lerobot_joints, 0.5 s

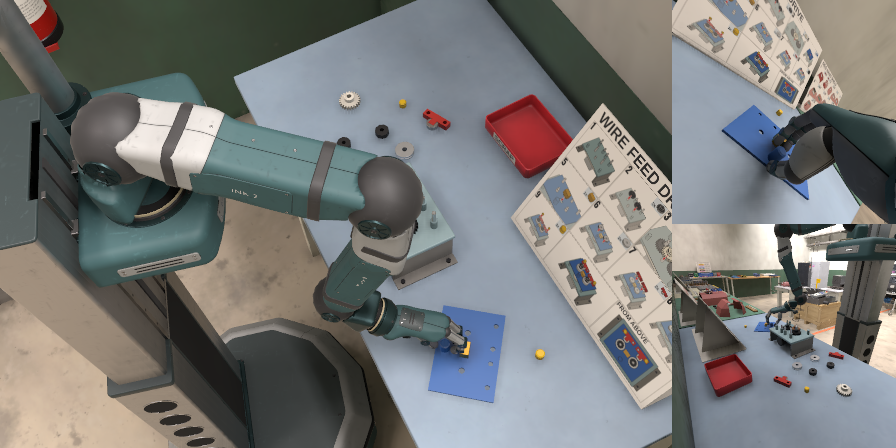R joints 25 92 111 -79 -1, 441 -159 874, 30 -15 -94, 86 -38 34, 25, tips 15 26 124, 24 66 125, 7 66 125. Torso joints 937. Base. Camera 315 -617 2138, -1 51 -86, 98 -18 -12
{"j1.pos": 24.7, "j2.pos": 91.7, "j3.pos": 110.9, "j4.pos": -79.4, "j5.pos": -0.7, "grip.pos": 26, "thumb_x.pos": 15.3, "thumb_y.pos": 26.3, "thumb_z.pos": 124.0, "index_x.pos": 24.1, "index_y.pos": 65.8, "index_z.pos": 125.0, "middle_x.pos": 6.6, "middle_y.pos": 66.2, "middle_z.pos": 125.3, "t1.pos": 937.0, "forward.pos": 0.0, "left.pos": 0.0, "turn_left.pos": 0.0}

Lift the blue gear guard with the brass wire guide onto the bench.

{"j1.pos": 24.6, "j2.pos": 91.8, "j3.pos": 110.8, "j4.pos": -79.5, "j5.pos": -0.7, "grip.pos": 25, "thumb_x.pos": 15.2, "thumb_y.pos": 26.8, "thumb_z.pos": 124.2, "index_x.pos": 24.1, "index_y.pos": 67.1, "index_z.pos": 125.1, "middle_x.pos": 6.6, "middle_y.pos": 66.4, "middle_z.pos": 125.1, "t1.pos": 937.1, "forward.pos": 0.0, "left.pos": 0.0, "turn_left.pos": 0.0}
